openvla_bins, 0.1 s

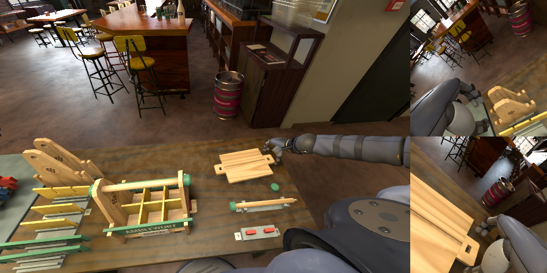R 324 92 748, 0 70 72, -23 -70 68, 70, tips 15 4 124, 24 89 125, 7 89 125, -10 41 66, -21 39 60. L -583 7 401, 0 70 71, 12 71 -69, 30, tips 15 -25 124, 24 -70 125, 7 -69 125, -10 -40 66, -22 -39 60. Base. Camera 658, 0 -70 -72

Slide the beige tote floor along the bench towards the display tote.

127 133 131 128 128 128 188 128 128 128 128 128 128 128 128 128 128 128 128 128 128 128 128 128 128 128 128 128 79 128 128 128 128 128 128 128 128 128 128 128 128 128 128 128 128 128 128
